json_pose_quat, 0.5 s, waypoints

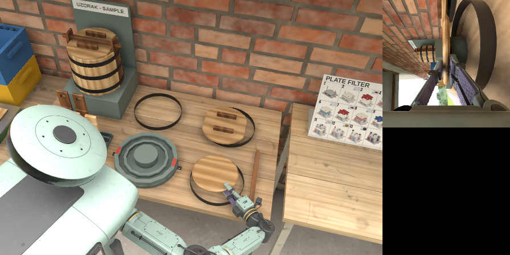R 649 -259 52, 41 91 -11, -5 -10 -99, 14. Base. Camera -174 -586 1423, 56 36 -75, 57 -82 3
{"arm": {"position": [0.649, -0.259, 0.052], "rotation": [0.654, -0.727, 0.157, -0.139], "gripper": 0.014}, "base": [0.000, 0.000, 0.000]}

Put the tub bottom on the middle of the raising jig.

{"arm": {"position": [0.648, -0.259, 0.095], "rotation": [0.657, -0.724, 0.156, -0.140], "gripper": 0.000}}
